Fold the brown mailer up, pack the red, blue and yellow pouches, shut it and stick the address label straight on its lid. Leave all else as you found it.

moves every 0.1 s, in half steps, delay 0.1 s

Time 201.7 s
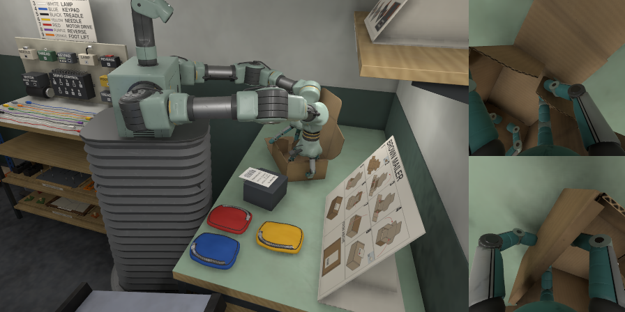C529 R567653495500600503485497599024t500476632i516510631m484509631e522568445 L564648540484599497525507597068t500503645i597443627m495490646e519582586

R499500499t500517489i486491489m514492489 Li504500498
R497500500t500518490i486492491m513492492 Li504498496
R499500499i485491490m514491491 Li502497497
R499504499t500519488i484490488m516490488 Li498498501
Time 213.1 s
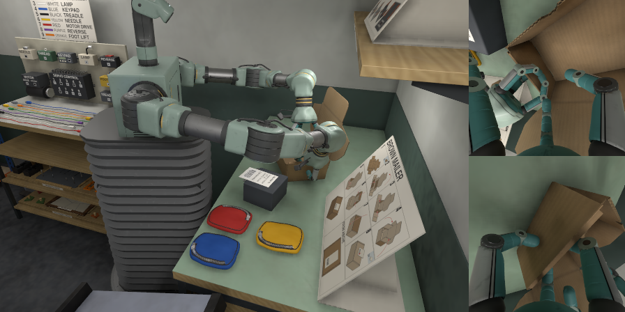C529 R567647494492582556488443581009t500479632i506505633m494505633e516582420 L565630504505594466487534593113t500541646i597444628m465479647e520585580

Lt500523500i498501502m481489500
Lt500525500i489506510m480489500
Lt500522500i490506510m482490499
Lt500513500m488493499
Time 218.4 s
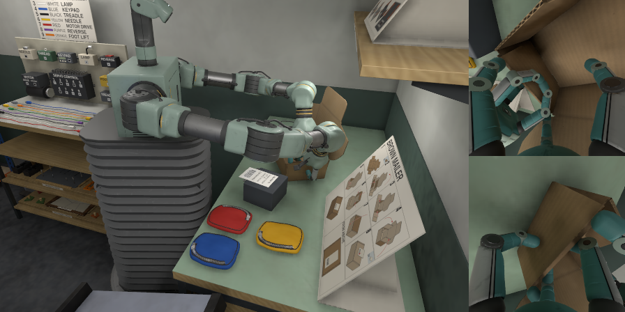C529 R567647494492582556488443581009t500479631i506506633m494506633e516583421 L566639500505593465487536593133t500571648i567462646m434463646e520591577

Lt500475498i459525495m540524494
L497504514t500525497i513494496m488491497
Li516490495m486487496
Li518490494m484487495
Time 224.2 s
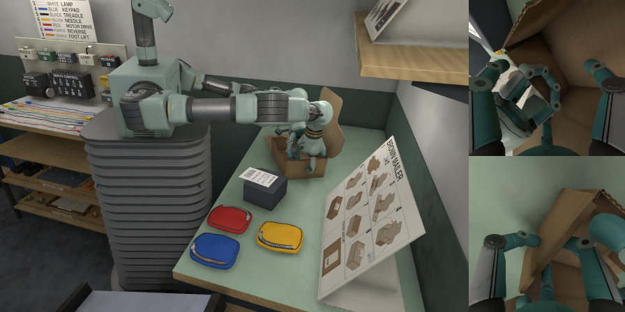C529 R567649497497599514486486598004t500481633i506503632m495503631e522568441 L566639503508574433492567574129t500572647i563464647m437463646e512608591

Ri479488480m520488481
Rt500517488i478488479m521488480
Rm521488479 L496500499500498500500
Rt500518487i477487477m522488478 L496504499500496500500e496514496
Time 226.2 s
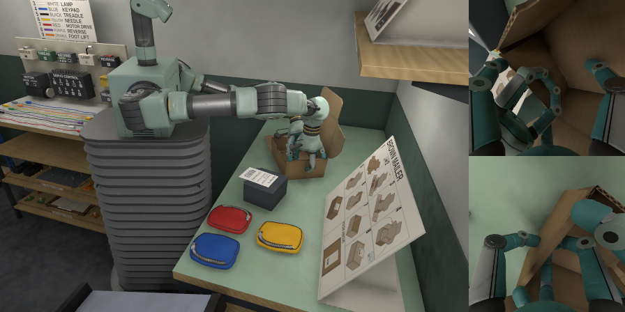C529 R567649497499600501486499599004t500481633i505502632m495502632e522566448 L566642502511572431490570571131t500574646i565463646m437464648e510612590

R499502493 Lt500499501i498500501m500500499
Lt500498501i496500500m499499497
Lt500497501i495501501m497499496
Rt500516489i480489481m519489481 Lt500500501i494506501m498504497
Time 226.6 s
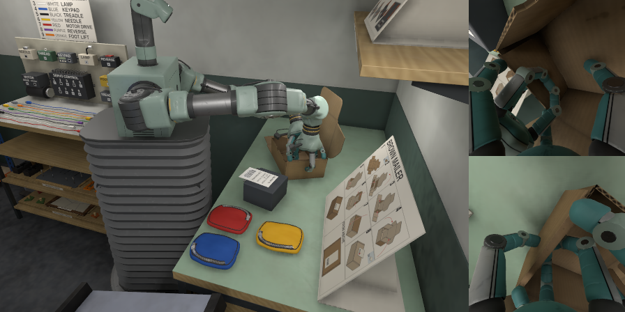C529 R567649497499600499486501599004t500481633i505502632m495502632e522565449 L566643502511572432490569571131t500571647i564460646m437461646e510612590

Rt500506497i492496495m508496495 L497520494t500504499i493511503m499508500
Rt500499500i501500500m499500500 L497524497t500507498i493516504m500511503
R497500497t500498500i502501500m498501500 L497526497
Rt500497500i502501500m497501500 Lt500503499i500505502m502503504
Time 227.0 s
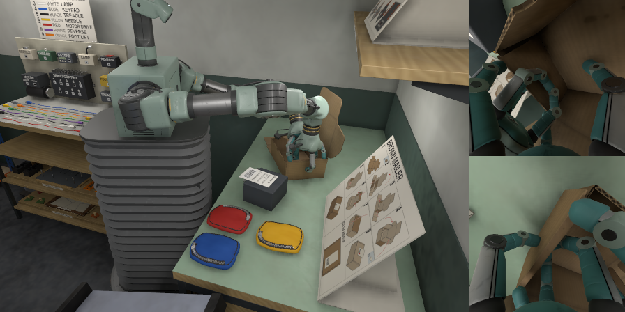C529 R567649496499600498486501599006t500480634i506503633m494503632e522565449 L566643502510572432491569572131t500571647i563460645m435462644e510612590

R500496497t500496499i503502499m497502499 Lt500503499i500507502m505504505
Rt500490499i513508500m487508500 Lt500505499i499511503m506506505
Rt500492499i514509500m486509500 Lt500508499i497516503m507512505
Rt500497500m488507501 Lt500511498i496520503m507516504
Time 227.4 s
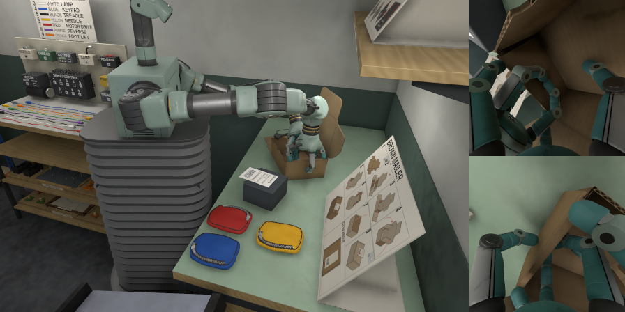C529 R567649496499600498486502599023t500473633i514507632m486508632e522565449 L566643502511572431490570571132t500570647i565459646m437459647e510612590

Rt500503500i506504500 Lt500512498i493523503m506520502
hold
Rm498501500
Rm499501500
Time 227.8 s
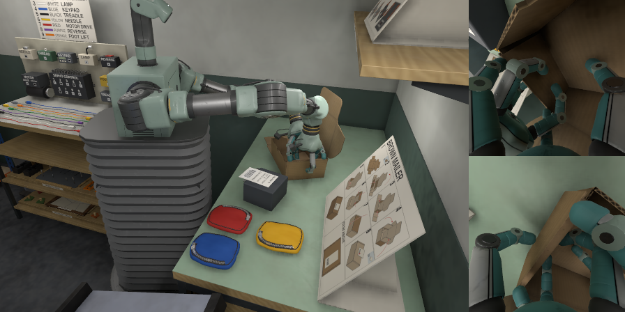C529 R567649496499600498486502599036t500473633i522513632m478513632e522565449 L566642501511571431490570571131t500575647i565464647m438465648e510612590

hold
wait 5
L496528501
L496522501
L494516500
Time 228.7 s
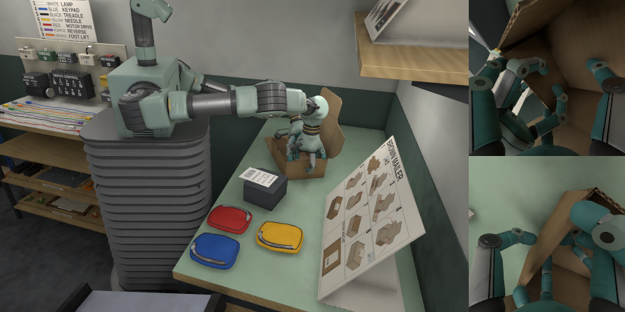C529 R567649496499600498486502599036t500474633i522513632m477513633e522565449 L566642501511571431490570571131t500576647i565465647m438466648e510612590

R499500499 L494510500
R499500499 L496506501t500492500i498496499m499496498
L496500501t500487501i496493499m499492497
L496496504t500492501i496490498m499489496
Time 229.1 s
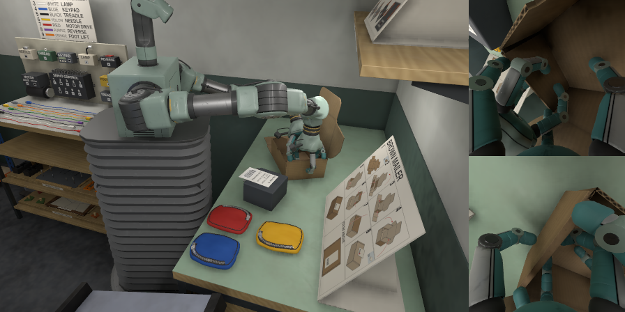C529 R567649496499600498486502599036t500474633i522513632m477513633e522565449 L566642502510573432489568572130t500573646i563463646m437463646e511611590

L496486504t500500501i496493499
L494486506i500499500m499500500
L494490503i502505501m500505502
Li503506501m501506502
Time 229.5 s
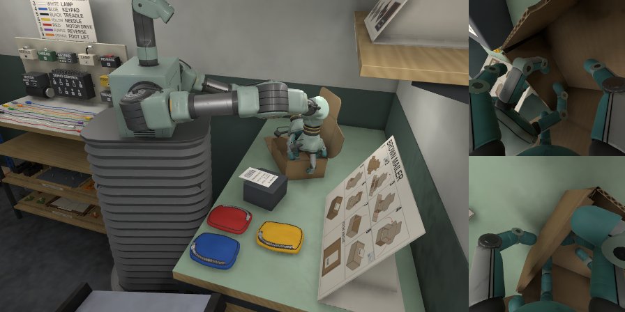C529 R567649496499600498486502599036t500474633i522513632m477513633e522565449 L566640502510574433490568573132t500573647i561459646m436459645e511610591

hold
Lm501502501
Li500501500
hold
L499500499
L499506499
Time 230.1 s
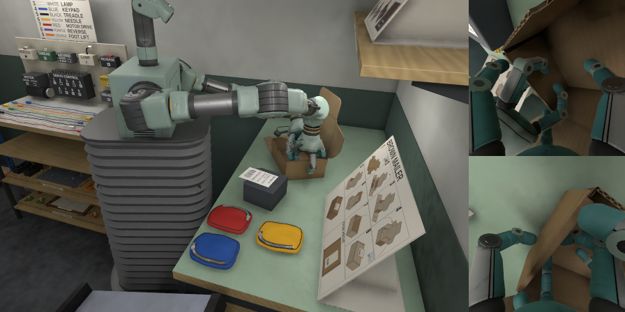C529 R567649496499600498486502599036t500474633i522513632m477513633e522565449 L566640502510574433490567573129t500573647i563463646m437463647e511610591

L499514499
L497518497
L499518496
L497520494i500503501m500502500
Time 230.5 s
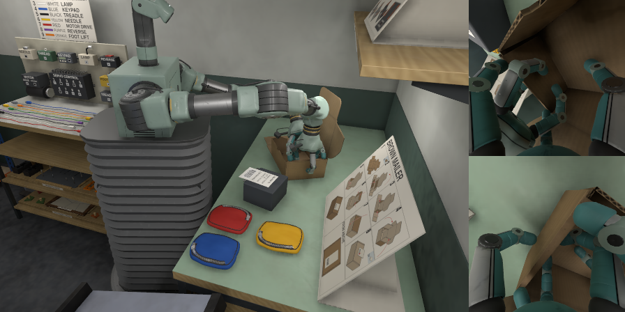C529 R567649496499600498486502599036t500474633i522513632m477513633e522565449 L566642502510573433490568573131t500573647i563461646m437462646e511611591

R499498499 L497522494i500506502m500505501
Lt500501499i499510503m500509501
Li498514504m500512502
Lt500501498i496517503m501514502
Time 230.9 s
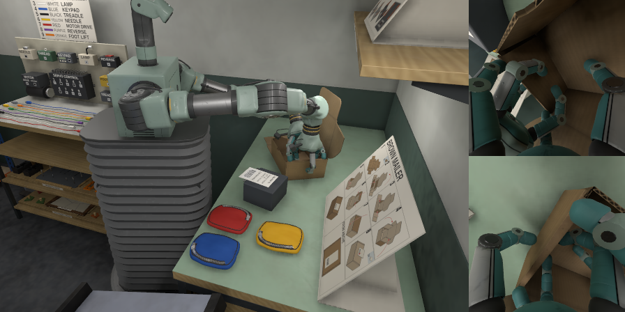C529 R567649496499600498486502599036t500474633i522513632m477513633e522565449 L566642502510573432490569572132t500573647i564460646m436461646e510612590

Lt500501499i496520502m501516502
Lt500500501i499503499m501502500
L497510503i498504498
L497490508m503501501
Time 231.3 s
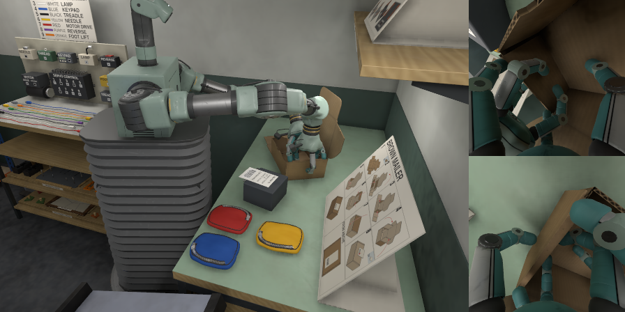C529 R567649496499600498486502599036t500474633i522513632m477513633e522565449 L566642501510572431490569571132t500573646i564461646m436462646e510612590

L496464518510498501500i497509501m503505502
L493444541513498501500i497511503m503507503
L486434568518500501500i498504503
L478440595523500503500i500497501m499500500
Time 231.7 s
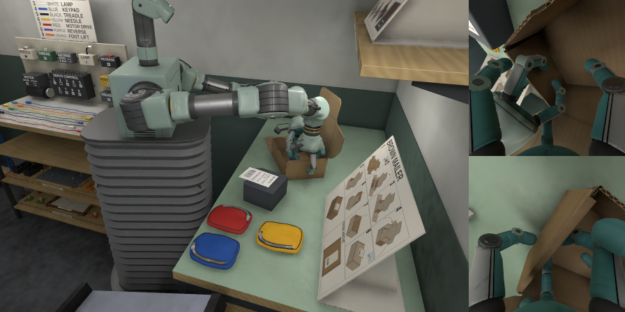C529 R567649496499600498486502599036t500474633i522513632m477513633e522565449 L565636508510577437489564576125t500573647i561470647m439467648e511605595

L478456589523500503500i501494500m499497499
Rm500499500 L487476558
L494490523m499498499
hold
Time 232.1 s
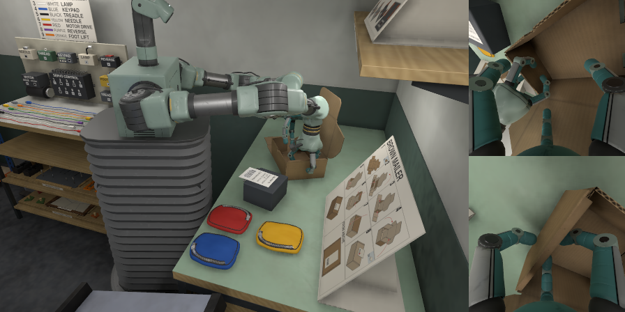C529 R567649496499600498486502599036t500474633i522513632m477513632e522565449 L563631520509582444488557582128t500573647i562465647m438464647e510598602

hold
hold
hold
R497462500t500504500i497498500m504498500 L486496531517500503500t500495500i497501500m503502500
R497430500t500505500i496498500 L476494564533500504500t500487500i491505500m510506500
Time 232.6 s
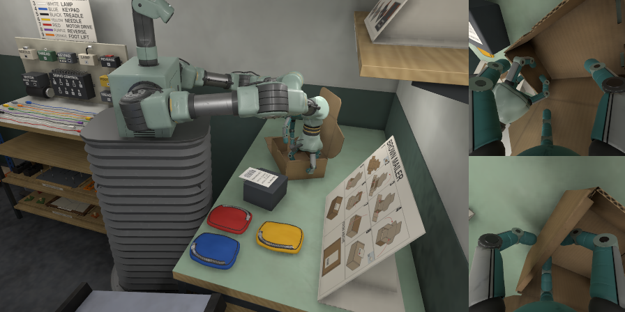C529 R567649496499600498486502599036t500474633i522513632m477513632e522564449 L563631520509583445488556582128t500573647i562464647m437464647e510597603

R497404500500496500500i496498500m504498500 L469492590545500506500i491505500m510506500
R494408503500488500500t500503500i496498500m504498500 L466494599547500507500i491505500m510506500
R493432513503466497500t500503500i496498500m504498500 L470498600541498507500t500496500i491505500m510506500
R494462520504442496500t500499500i499499500m501500500 L477502599532496507500t500496500i491505500m510506500
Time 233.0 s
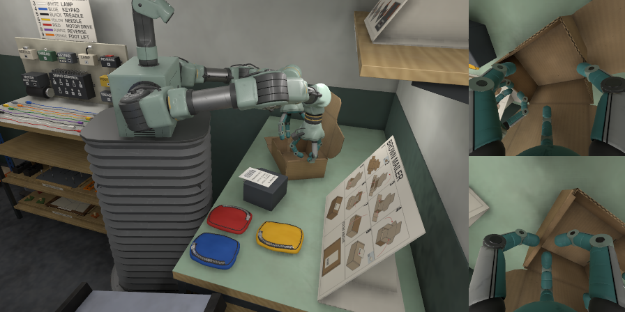C529 R567636496499600498484502599026t500479633i518511632m482510633e521557448 L559630533507593463486537592105t500561647i553469647m447470647e510589607

R493488527507424496500t500504497i493496496m507496496 L484506598523494506500t500495500i491506500m510506500
R493500530507414496500t500502500i499499500m501500500 L488510596516492504500t500493499i490506499m510506497
R491506531509410494500t500505497i494496496m507496496 L490512598511492503500t500492499i490506495m510506493
R491508531509410494500t500500501i502501502m498501502 L491514596510492501500t500491500i490506491m510506489
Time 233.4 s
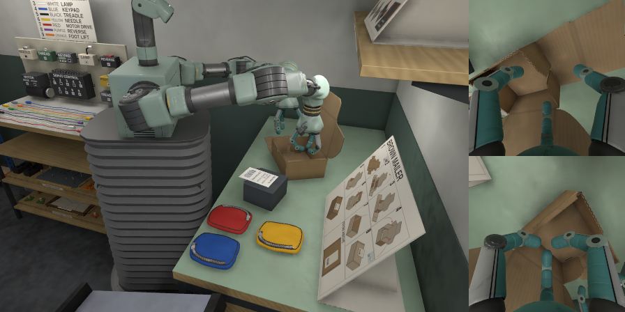C529 R567632501501600502447499585017t500482631i513508631m486508631e520554448 L556632551504598479482522596083t500555647i542476647m460477646e506583615

R491514528509416494500 L493516595510492501500t500490498i489506487m510505489
R491526525509424494500 L494520590508492500500t500488493i496502494m504502494
R494548517504448496500 L494530579507494501500t500488489i496502494m503501496
R497568508503470497500 L494538565504496501500t500489491i500500499m500500499
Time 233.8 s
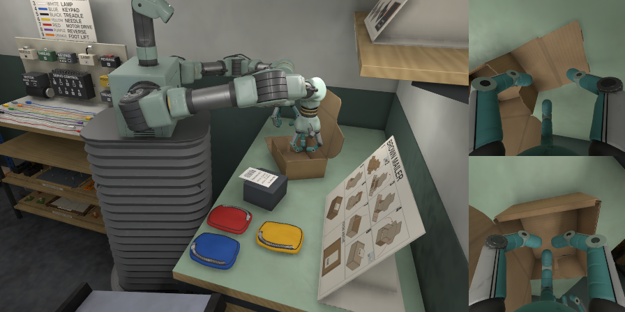C529 R566635506502600507413498548018t500482632i515508632m485509632e521557449 L555635568504599484478517596055t500542644i529483635m472484634e499583623

R497584503 L497542548t500490498i491505495m509505496
R497588497 L498544535503498500500t500503503i499501499m501500500
R497582497 L497546525t500502499
R497570497 L498548521t500498495i499501499m500500499
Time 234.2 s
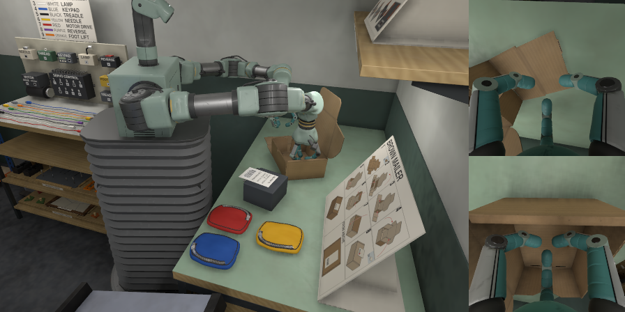C529 R566648508502600509407498536019t500482632i515509632m485509633e522566450 L554642578504599486476515596041t500531638i524486632m477486631e495586627

R496556499 L498548521t500491495i489506494m510506494
R496540499 L500546520t500499498i501499501m498499501
R497524497 L499532513t500502499
Li507496503m493496503
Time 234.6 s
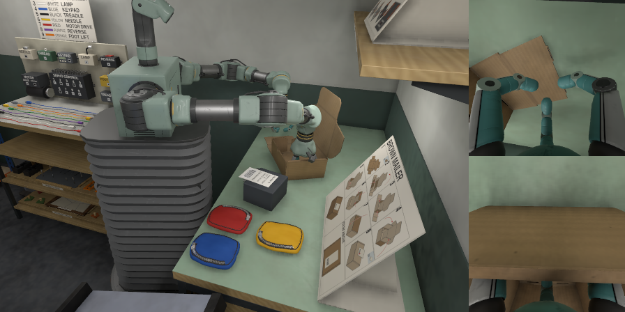C529 R565659508502600509407499537019t500482632i515508631m485509633e523573451 L554651582504599487475514596033t500527633i520489629m480488629e493590628

Rt500499501
Ri502501503 Lm499500500
Rt500499502
Ri502501504 L499498499
hold
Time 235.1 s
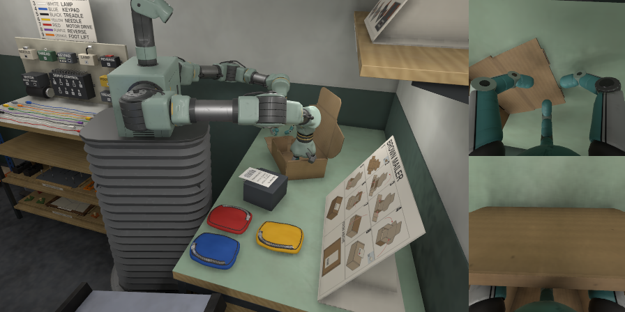C529 R566659507502600509407499537018t500483631i514509631m485509632e523574451 L554653582504599487475514596046t500531633i527485632m473485633e493591628

Rt500498503i503501505
L500498497
hold
Ri504501505
hold
Rt500497503i504501506
hold
Ri505502506 L500504497
L503520494504500501500
L506530492507500501500
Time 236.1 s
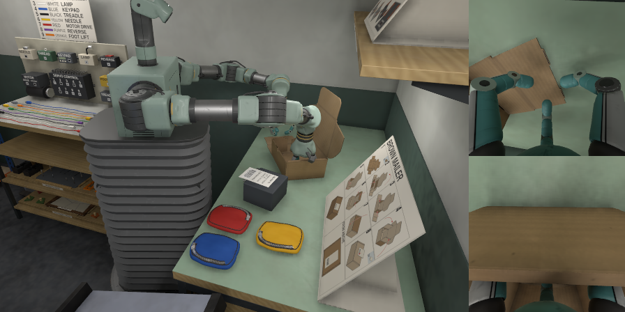C529 R565659508502600509407499537018t500483633i514508632m485509633e523574451 L554654582504599487475514596046t500531633i527485632m473485633e493591628

Ri506503506 L504532487508502503500
Rt500497503 L504524484507502501500
L501514482
Ri507503506 L500504483
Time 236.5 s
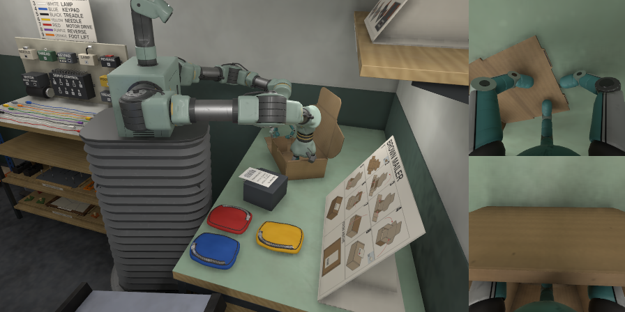C529 R565658508502600509407499537018t500483633i514508632m485509633e523574451 L555659580503600491476509597045t500531632i527485632m473485632e496593625

L500504486
Rt500496502
Ri507504506 Lt500500501i501499501m500499501
Ri508504506
hold
R497514497 L499502496490500499500i501498502m499498501
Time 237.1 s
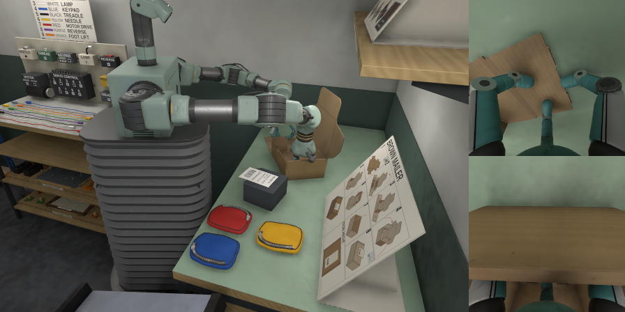C529 R565658508502600509407499537019t500482633i515508632m485509633e523574452 L556659579503600492476509597045t500532632i527485632m473485632e496593624

L499496499475500494500t500499502
Ri508505506 L497490500459500490500
L496486501452500488500m500500499
L497482500448502487500i500501499
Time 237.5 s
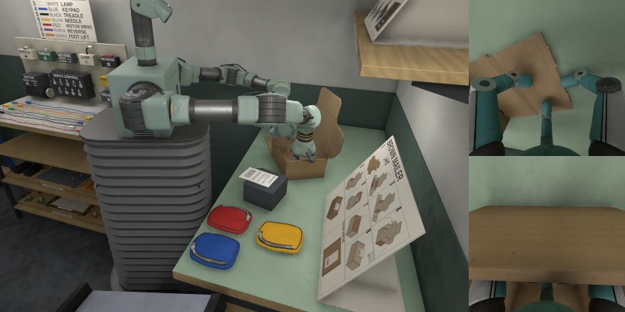C529 R565658508502600509407499537019t500482633i515508632m485509633e523574452 L556657579506597478476523594048t500532633i527483634m473484633e490596629

L497476500448502487500m500501500
Rt500498502 L497474500448500487500
Ri508506507 L497472503448500487500t500497499
L497472503448500487500t500496498
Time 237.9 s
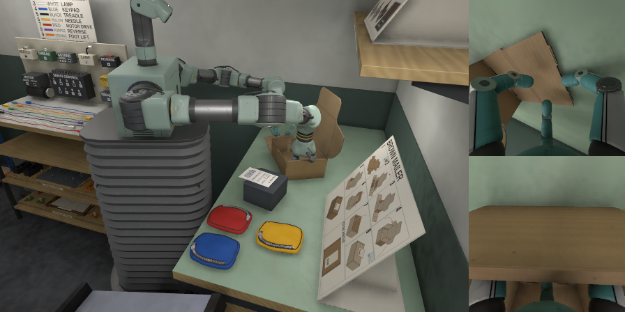C529 R566658508502600508407499537020t500482633i515508632m485509633e523574451 L555653580513586451479551584048t500534635i527484633m473484633e481600635

Ri509506507 L499470501448500487500t500495498
L497470500451500487500t500495498
L497470500451500487500t500495498
L497472497451500487500
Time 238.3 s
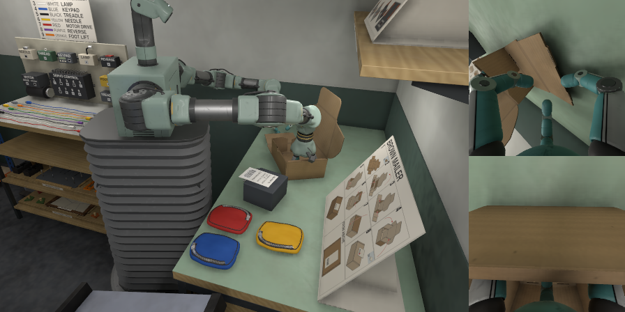C529 R566658508502600508407499537020t500482633i515509632m485509633e523574451 L555649581518570431483571568047t500532633i527484633m473485633e476604637

Rt500498502 L497474497451500487500
Ri509506507 L499470493453500487500
L499464487459500490500
L500456480469500491500t500501502
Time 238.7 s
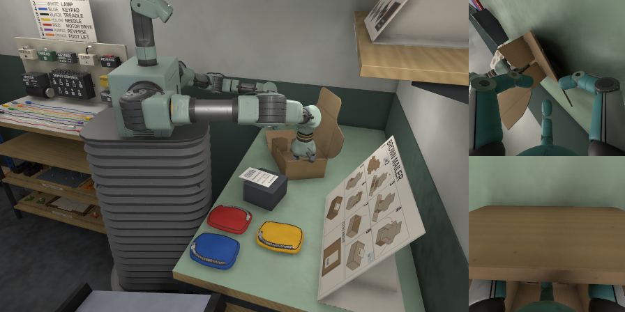C529 R566658508502600509407499537020t500482633i515509632m485509633e523574451 L555644581522547415489588546044t500528631i527484633m473485633e472609637

L502450473
L503446466494500497500t500503503
L504446462503500500500
Rt500499502i509507508 L504450459508500503500t500504503
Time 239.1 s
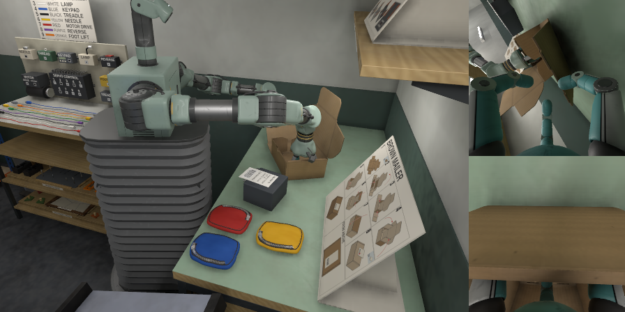C529 R566658508502600509407499537020t500482633i515509632m485509633e523574451 L555635577523536410492593535045t500528631i527484633m473485633e472610637

L503452458511500503500t500503503
L504452456513500504500
L504456453516500504500
Rt500498501i510506507 L506460452518500504500t500501501
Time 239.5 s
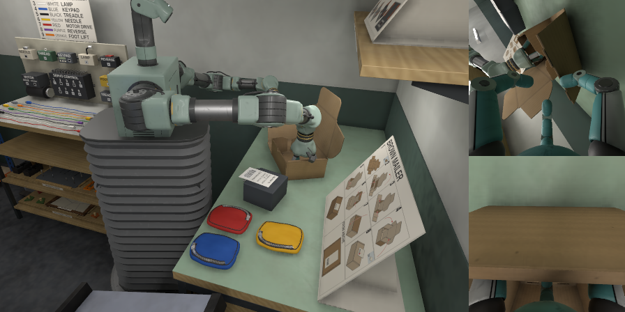C529 R566658508502600509407499537019t500482633i515509632m485509633e523574451 L556629571523541412490591540046t500531634i527484633m473485633e474606638

L507464448523500506500
L507468445525500506500
Rt500498501 L507472442527500507500
L507474442530500507500t500499499
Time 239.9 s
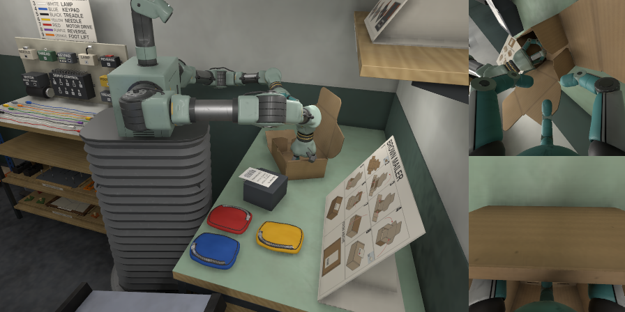C529 R566658508502600509407499537020t500482633i515509632m485509633e523574451 L557623563521553418488585551047t500532635i527484633m473485633e480601636

Ri510506508 L509476441530500507500t500499498
L509478438530500507500
L509482435528500506500
L506484443523500506500
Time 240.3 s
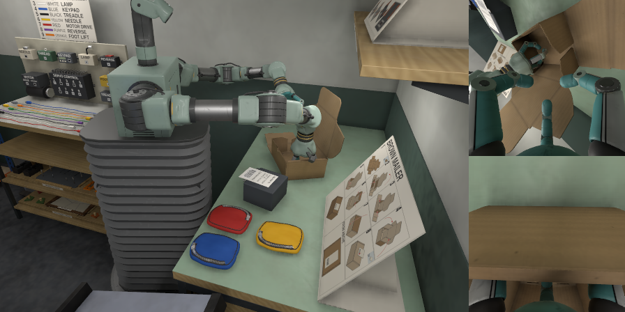C529 R566658508502600509407499537020t500482633i515509632m485509633e523574451 L559619552518568429484573566046t500531633i527484633m473485633e491593629

L504490465514498503500
hold
Ri511507508
hold
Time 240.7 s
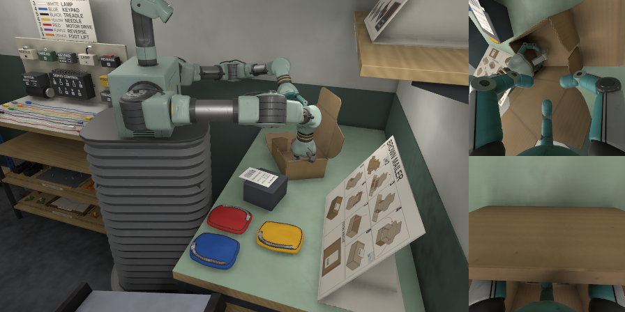C529 R566658508502600509407499537020t500482633i515509632m485509633e523574452 L560618547517574435482567572046t500531633i527484633m473485633e495591626

hold
hold
L499498496
Rt500499500 L499500496
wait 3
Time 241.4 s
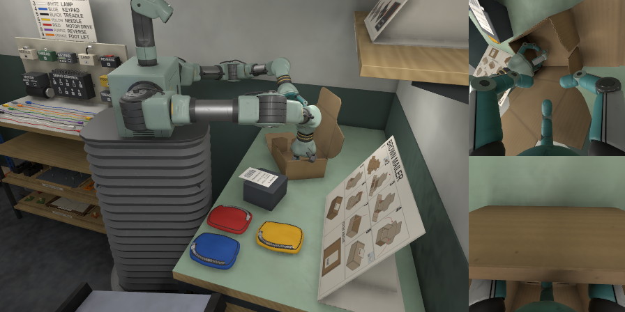C529 R566658508502600509407499537020t500481633i515509632m485509633e523574452 L560618546517574435482567572046t500531633i527484633m473485633e495591626

L493520544508502503500
L485542590518502504500
L481560629523500506500
Rt500501500 L478568634525500506500
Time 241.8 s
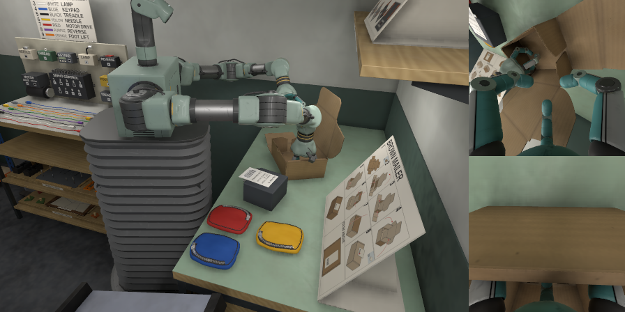C529 R566658508502600509407499537020t500481633i515509632m485509633e523574452 L558624559515579441481561577046t500531633i527484633m473485633e491590631

L478578623523500506500
Ri511507508 L483586607520500506500
L485594588517500506500
L490598569516500504500
